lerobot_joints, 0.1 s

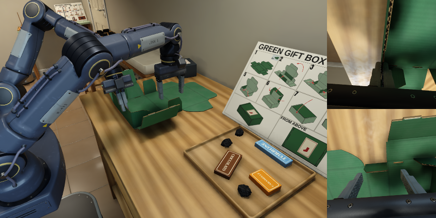R joints -9 54 15 45 -31 89 -69, 621 -121 104, -1 0 -100, -100 0 1, 80. L joints -8 38 26 96 -16 47 -50, 447 -53 62, 1 -43 -90, 100 0 1, 2. Torso joints 379. Base. Camera 251 -764 478, 39 76 -52, 87 -49 -6
{"right_j1.pos": -8.7, "right_j2.pos": 53.6, "right_j3.pos": 14.8, "right_j4.pos": 45.3, "right_j5.pos": -30.7, "right_j6.pos": 89.4, "right_j7.pos": -69.3, "right_grip.pos": 73, "left_j1.pos": -8.3, "left_j2.pos": 37.7, "left_j3.pos": 26.4, "left_j4.pos": 96.0, "left_j5.pos": -16.0, "left_j6.pos": 47.1, "left_j7.pos": -50.0, "left_grip.pos": 2, "t1.pos": 379.0, "forward.pos": 0.0, "left.pos": 0.0, "turn_left.pos": 0.0}

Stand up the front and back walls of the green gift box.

{"right_j1.pos": -9.2, "right_j2.pos": 56.5, "right_j3.pos": 14.5, "right_j4.pos": 40.0, "right_j5.pos": -31.1, "right_j6.pos": 91.0, "right_j7.pos": -70.8, "right_grip.pos": 73, "left_j1.pos": -8.2, "left_j2.pos": 38.3, "left_j3.pos": 26.3, "left_j4.pos": 96.2, "left_j5.pos": -16.1, "left_j6.pos": 46.8, "left_j7.pos": -50.3, "left_grip.pos": 0, "t1.pos": 378.6, "forward.pos": 0.1, "left.pos": -0.1, "turn_left.pos": 0.0}
